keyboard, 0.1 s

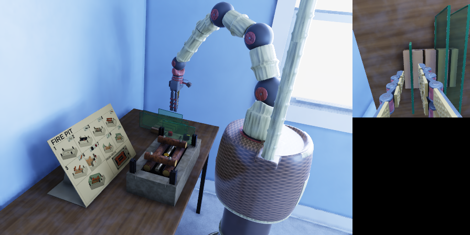R 42 644 1521, -1 100 0, -43 0 -90, 27. Base. Camera 793, 3 43 90, 100 -8 0

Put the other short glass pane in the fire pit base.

> a3 f11 w1 x10
